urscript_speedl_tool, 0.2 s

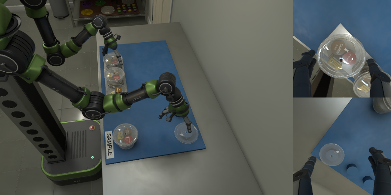R 150 838 523, 0 100 0, -83 0 55, 126, tips 0 -75 145, 12 74 147, -12 74 146. L -197 884 1027, 0 100 -1, 76 0 -65, 126, tips 0 74 147, 12 -74 147, -12 -73 147. Base. Camera 985, 1 78 63, 100 -2 0

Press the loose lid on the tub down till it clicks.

speedl(in_tool([0.000, 0.000, 0.000, 0.00, 0.00, 0.00]), a=5) # right
rq_move(0) # right
set_thumb([0.000, 0.000, 0.000]) # right
set_index([0.000, 0.000, 0.000]) # right
set_middle([0.000, 0.000, 0.000]) # right
speedl(in_tool([0.000, 0.000, -0.050, 0.00, 0.00, 0.00]), a=5) # left
rq_move(0) # left
set_thumb([0.000, 0.000, 0.000]) # left
set_index([0.000, 0.000, 0.000]) # left
set_middle([0.000, 0.000, 0.000]) # left
set_base([0.000, 0.000, 0.00])
